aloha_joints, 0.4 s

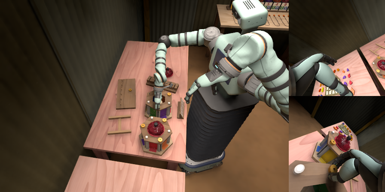R joints 69 43 -82 100 77 -46 29, 447 -20 1022, 0 0 -100, 49 87 0, 20, tips 13 22 105, 20 55 105, 6 54 105. L joints 119 86 -68 86 141 -123 72, 421 344 1529, 0 0 -100, -100 0 0, 81, tips 13 10 103, 18 -89 104, 3 -90 105. Torso joints 410. Base. Camera 685 683 1987, -13 -64 -76, -97 24 -3
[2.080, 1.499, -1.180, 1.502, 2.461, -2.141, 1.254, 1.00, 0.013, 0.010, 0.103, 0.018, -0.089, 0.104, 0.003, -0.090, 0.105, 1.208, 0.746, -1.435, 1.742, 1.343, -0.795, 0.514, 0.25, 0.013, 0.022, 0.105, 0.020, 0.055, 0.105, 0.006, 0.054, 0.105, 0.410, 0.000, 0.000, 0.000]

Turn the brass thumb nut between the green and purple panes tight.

[2.079, 1.499, -1.180, 1.501, 2.461, -2.140, 1.253, 1.00, 0.013, 0.010, 0.103, 0.018, -0.089, 0.104, 0.003, -0.090, 0.105, 1.185, 0.740, -1.420, 1.770, 1.226, -0.852, 0.716, 0.03, 0.016, 0.053, 0.092, 0.018, 0.041, 0.100, 0.005, 0.041, 0.099, 0.410, 0.000, 0.000, 0.000]
